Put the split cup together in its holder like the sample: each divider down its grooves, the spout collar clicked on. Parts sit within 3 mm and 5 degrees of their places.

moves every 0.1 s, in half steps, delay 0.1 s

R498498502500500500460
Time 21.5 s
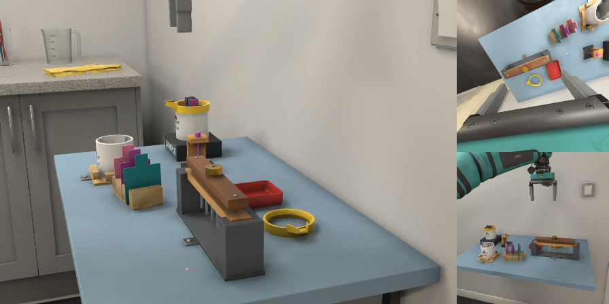C516 R483518478500600500483500599110

R495502505500498498460
R489512514501498496460
R476530532502494490460
R462552552503490482464
R450572572504484476500
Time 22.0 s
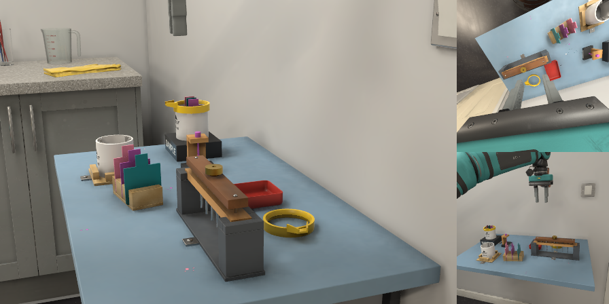C516 R481521480503600500481500598028

R441586586508482473500
R439592592509480471500
R437596595510480470500
R437596595510480469500
R435596596510482472500
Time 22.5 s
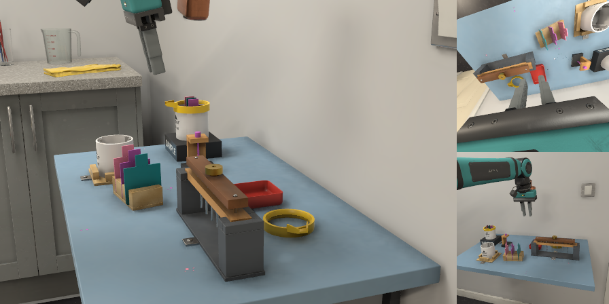C516 R470539497521598506469500595024

R435598595510484474500
R435600594512484477500
R439600589513484477500
R446596582514482476500
R456584565512484477500
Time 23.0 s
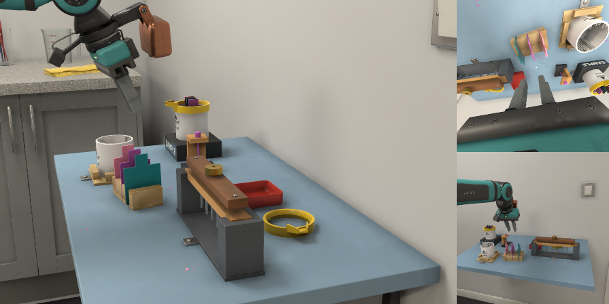C516 R458559516536592516458500591024

R471564543510488483500
R484542523506492490500
hold
hold
hold
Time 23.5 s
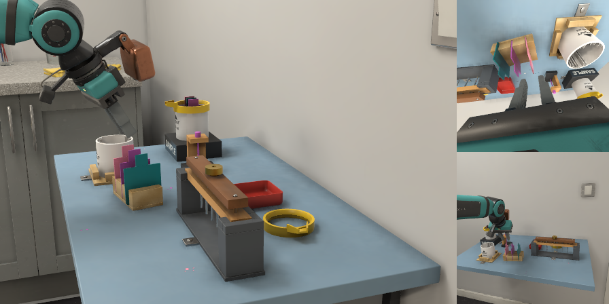C516 R453570523543587524452500588024

hold
hold
hold
R497496501
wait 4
R498508499
R498518499
R499534497
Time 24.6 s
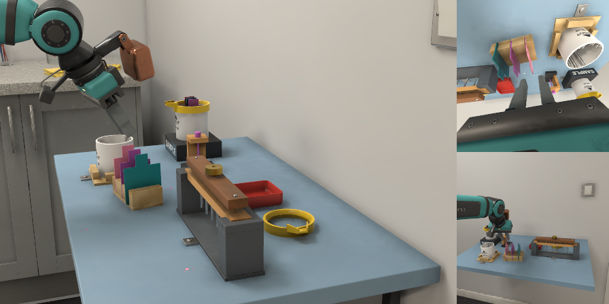C516 R453570523543587524451500587024

R499544497
R499544497
R497538498
R498522499
hold
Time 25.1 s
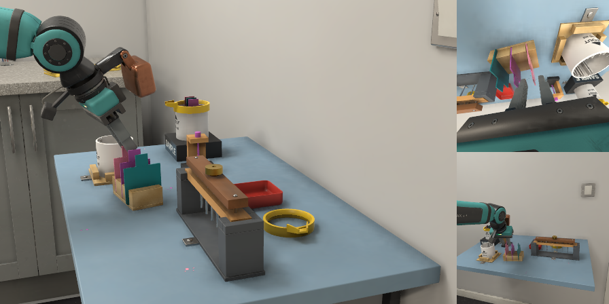C516 R453578523543587524452500587024

hold
hold
hold
R497498501500500500476
hold
hold
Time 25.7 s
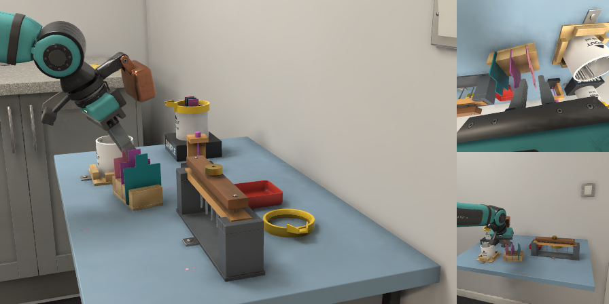C516 R453580523543587524451500587017

hold
R498492499
R498480499
R498462499
R498440499
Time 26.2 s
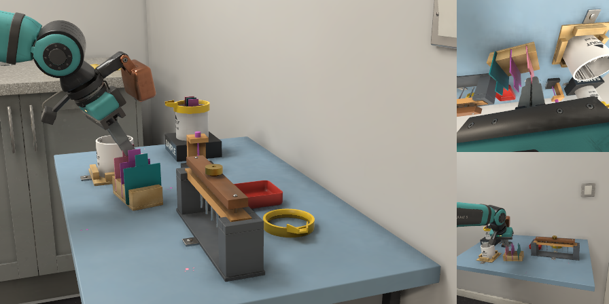C516 R453579523543587524452500587001

R494422508501504498500
R489408524501508498500
R479410549500514500500
R467416576500516500500
R459428599500516500500
